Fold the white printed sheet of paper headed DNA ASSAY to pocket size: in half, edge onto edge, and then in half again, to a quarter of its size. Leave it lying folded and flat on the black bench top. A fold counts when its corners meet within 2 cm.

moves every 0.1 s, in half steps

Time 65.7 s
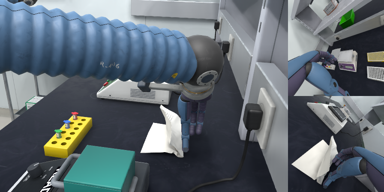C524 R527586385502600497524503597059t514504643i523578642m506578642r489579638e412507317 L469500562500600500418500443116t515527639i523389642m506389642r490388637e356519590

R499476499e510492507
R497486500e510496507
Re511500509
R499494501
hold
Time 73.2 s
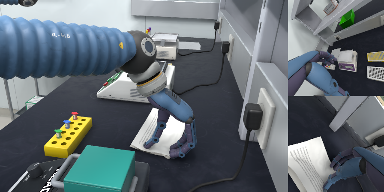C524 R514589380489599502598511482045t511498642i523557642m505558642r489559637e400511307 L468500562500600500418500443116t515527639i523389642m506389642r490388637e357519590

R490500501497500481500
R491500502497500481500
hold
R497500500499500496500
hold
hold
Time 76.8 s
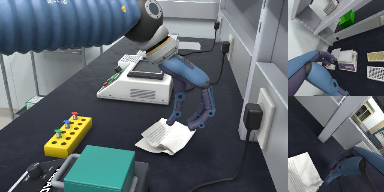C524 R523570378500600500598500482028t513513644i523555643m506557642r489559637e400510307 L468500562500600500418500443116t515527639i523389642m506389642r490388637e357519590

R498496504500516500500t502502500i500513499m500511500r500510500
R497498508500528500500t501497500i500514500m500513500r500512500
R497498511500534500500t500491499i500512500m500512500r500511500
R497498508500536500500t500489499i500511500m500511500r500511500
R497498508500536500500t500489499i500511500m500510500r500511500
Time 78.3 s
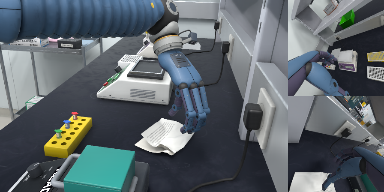C524 R523573385500600501543501409068t515499643i523583642m506583642r489583638e418505324 L468500562500600500418500443116t515527639i523389642m506389642r490388637e357519590

R497502508500534500500e531496534
R497502508500534500500e530496535
R498504510500536500500
R497504508500536500500
R497502508500536500500
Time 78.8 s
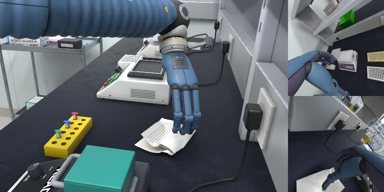C524 R523575387500600501514501401068t515499643i523583642m506583642r489583638e424504331 L468500562500600500418500443116t515527639i523389642m506389642r490388637e357519590

R497502508500536500500
R497502508500536500500
R497504508500534500500
R497504508500534500500
R498502510500536500500e525500536
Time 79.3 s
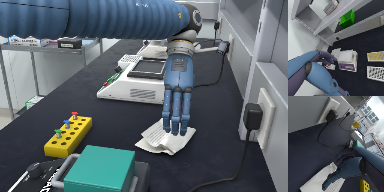C524 R523577389501600501478502403068t515499643i523583642m506583642r489583638e429505338 L468500562500600500418500443116t515527639i523389642m506389642r490388637e357519590

R497502508500536500500e524498535
R497502508500536500500
R497502508500534500500
R497500506500520500500
hold
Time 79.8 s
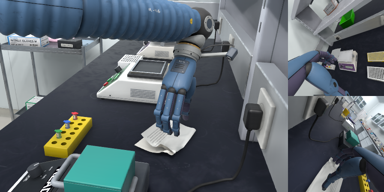C524 R523579391501600501453501412068t515499643i523583642m506583642r489583638e433505343 L468500562500600500418500443116t515527639i523389642m506389642r490388637e357519590

hold
R497494500
R497498500
R497516503503504500500
R496534504
R497538503500504500500
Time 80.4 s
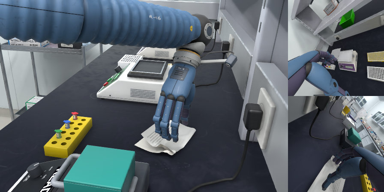C524 R523584391501600502451502413068t515499643i523583642m506583642r489583638e433506344 L468500562500600500418500443116t515527639i523389642m506389642r490388637e357519590

R499532501
R500524500500502500500
R499518499
R499508499
hold
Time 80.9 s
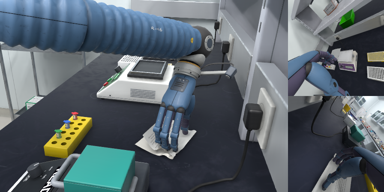C524 R523590391501600502450502413068t515499643i523583642m506583642r489583638e434508345 L468500562500600500418500443116t515527639i523389642m506389642r490388637e357519590

hold
Rm499500500
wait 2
R497498503499500501500
hold
Ri501501501
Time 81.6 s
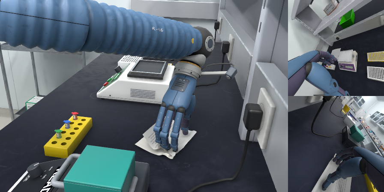C524 R523590391500600501450501413069t515499643i523583642m506583642r489583638e435508346 L468500562500600500418500443116t515527639i523389642m506389642r490388637e357519590

Rm500500501
hold
R497498500t501503500i500496500m500496500r500496500
Rt502511501i500489500m500489500r500490500
hold
Rr500494500
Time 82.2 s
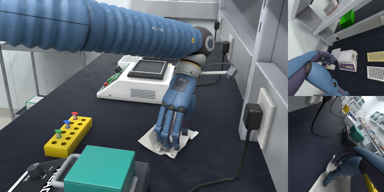C524 R523589391500600501450501413051t516508644i523573643m506574642r489574638e435508346 L468500562500600500418500443116t515527639i523389642m506389642r490388637e357519590

hold
hold
hold
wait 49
Rt500497500i500503500m500502500r500503500
Rt499489499i500512500m500512500r500512500
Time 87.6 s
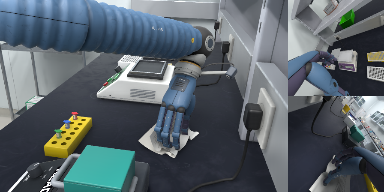C524 R523590391500600501450501413052t516507644i523574642m506574642r489575638e434508346 L468500562500600500418500443116t515527639i523389642m506389642r490388637e357519590

hold
Rt499493499
hold
hold
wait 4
R496480501
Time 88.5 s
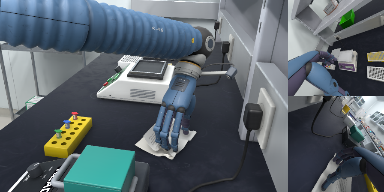C524 R523590391500600501450501413071t515498643i523583642m506584642r489585638e435508346 L468500562500600500418500443116t515527639i523389642m506389642r490388637e357519590

R494460500e500486503
R490450504500498500500
R484450506
R476462509500498500500
R473466514501496499500
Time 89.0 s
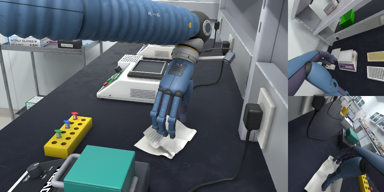C524 R520580392500600501451501413072t515498643i523584642m506585642r489585638e433505343 L468500562500600500418500443116t515527639i523389642m506389642r490388637e356519590

R464474517
R460482518e496492493
R473488512
R488492505
hold
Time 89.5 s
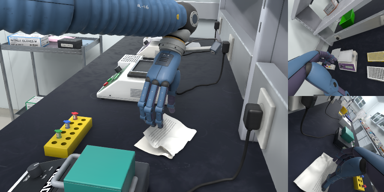C524 R514576395501600501452502412072t515498643i523584642m506585642r489585638e431503340 L468500562500600500418500443116t515527639i523389642m506389642r490388637e356519590

hold
Rt501508501i500493500m500492500r500493500
hold
hold
hold
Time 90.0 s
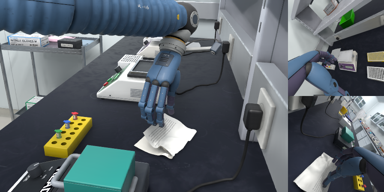C524 R514576395500600501452501412057t516505644i523578643m506577642r489578638e431503340 L468500562500600500418500443116t515527639i523389642m506389642r490388637e357519590

hold
hold
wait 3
R504512499500498500500
R509528498
R504536499
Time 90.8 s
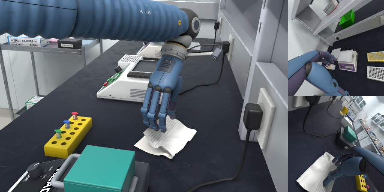C524 R515581395500600502453501412056t516506644i523577643m506577642r489578638e431504341 L468500562500600500418500443116t515527639i523389642m506389642r490388637e356519590

R499532499499500499500
R494528503
R490526504
R491522502
R494516503
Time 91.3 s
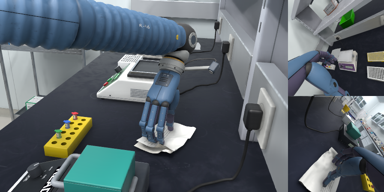C524 R515589395501600501453501412056t516506644i523577643m506577642r489578638e432507342 L468500562500600500418500443116t515527639i523389642m506389642r490388637e356519590

R496508501
hold
hold
Rt501511501i500489500m500489500r500489500
hold
hold
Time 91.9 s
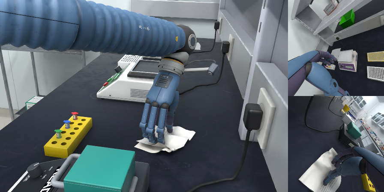C524 R514589396501600501453501412043t517511644i523570643m506568642r489569638e432507342 L468500562500600500418500443116t515527639i523389642m506389642r490388637e357519590

hold
R497500500
hold
R497500500499500501500
hold
hold
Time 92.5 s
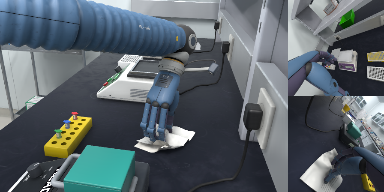C524 R515589396501600501453501412039t517513644i523567642m506566642r489567638e432507342 L468500562500600500418500443116t515527639i523389642m506389642r490388637e357519590

Rt502513500i500490500m500491500r500490500
hold
Ri499491499
Ri499495499
hold
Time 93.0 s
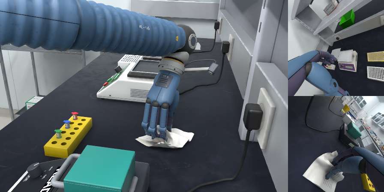C524 R515589396501600501453501412019t518524644i523558642m506557642r489557638e432507342 L468500562500600500418500443116t515527639i523389642m506389642r490388637e357519590

R496502498
hold
hold
hold
Rt501506500i500494500m500495500r500496500
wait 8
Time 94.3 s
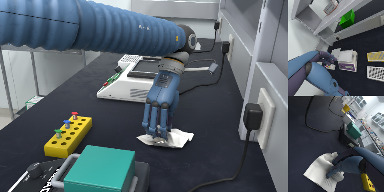C524 R514589396501600501453501412012t518526644i523554643m506552642r489553637e432507342 L468500562500600500418500443116t515527639i523389642m506389642r490388637e357519590

R497486500e505494509
R496472498500500500500e505490506
R497462500
R496460501
R497470503
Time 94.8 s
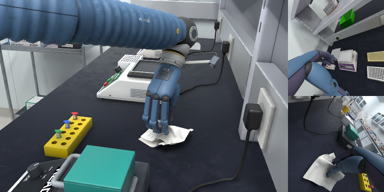C524 R515584396501600501453502412009t519529644i523553643m506552642r489553637e431505341 L469500562500600500418500443116t515527639i523389642m506389642r490388637e357520590

R494488500500500500500
hold
hold
hold
hold
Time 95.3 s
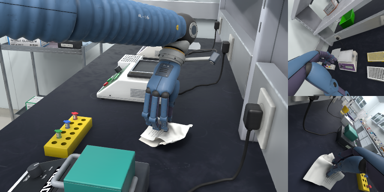C524 R514583396501600501453502412009t519529644i523553643m506552642r489553637e431505341 L468500562500600500418500443116t515527639i523389642m506389642r490388637e357520590

R499504501
R499514501
R497518500
R497516500
R497508500
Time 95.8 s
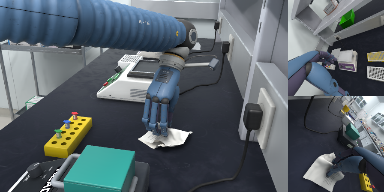C524 R514587396500600501453501412009t519529644i523553643m506552642r489553637e432506341 L468500562500600500418500443116t515527639i523389642m506389642r490388637e357520590

hold
hold
hold
Rt497478499i498508499m500508498r500509499
Rt497477499
Ri499508499m500509499r501510500
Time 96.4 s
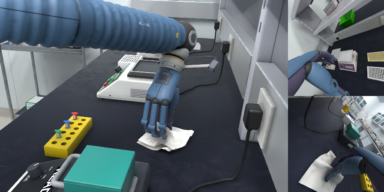C524 R514587396501600501453502412024t517518645i522557642m506556641r489558637e432506341 L468500562500600500418500443116t515527639i523389642m506389642r490388637e357520590

Ri501510500m500512501r500511501
Ri501511501m500512502r500512501
Ri501512501m500512502r499512500
Ri501508500m500508501r500507500
hold
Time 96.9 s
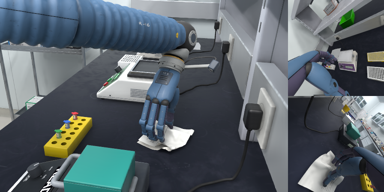C524 R514587396501600501453502412052t516507644i523574643m506574642r489576637e432506341 L468500562500600500418500443116t515527639i523389642m506389642r490388637e357520590

hold
hold
R501484499
R506472497
R509468495
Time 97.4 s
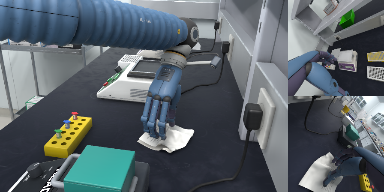C524 R515585395501600501453502412055t516507644i523576642m506577642r490577637e432506341 L468500562500600500418500443116t515527639i523389642m506389642r490388637e357520590

R513472491
R519478488
R520482490
R513488493
hold
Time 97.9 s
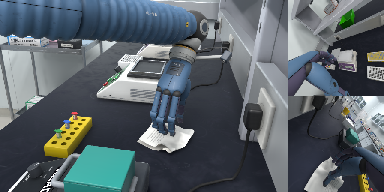C524 R520581393500600502453502412055t516507644i523576642m506577642r490577637e433505343 L468500562500600500418500443116t515527639i523389642m506389642r490388637e357520590

hold
hold
R501508499499504501500
R507520496497508500500
R510524496499508499500
R507520496500506500500e510502520
